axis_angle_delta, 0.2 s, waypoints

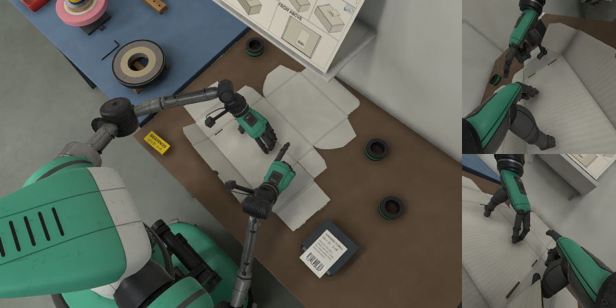R 527 -75 38, 30 8 -95, 91 27 31, 56, tips 16 21 107, 26 140 100, 6 44 74, -10 40 66, -21 39 60. L 561 71 16, 2 -2 -100, -7 100 -2, 96, tips 16 7 123, 21 -106 124, 4 -107 125, -13 -107 122, -28 -104 102. Base. Camera 235 -327 1183, 19 33 -92, 71 -70 -11

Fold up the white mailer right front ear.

right position: 0.5 -2.5 2.7; rotation: 0.94 0.32 -0.08 0.1; gripper: 5.6; thumb: 0.0 0.0 0.0; middle: 0.0 0.0 0.0; ring: 0.0 0.0 0.0; little: 0.0 -0.1 0.0
left position: -0.4 0.3 -1.3; rotation: 0.88 0.43 -0.21 2.6; gripper: 8.3; thumb: 0.0 -0.1 0.1; index: 0.0 0.0 0.0; middle: 0.3 0.9 0.2; ring: 0.0 0.0 0.0
base: 0.0 0.0 0.0
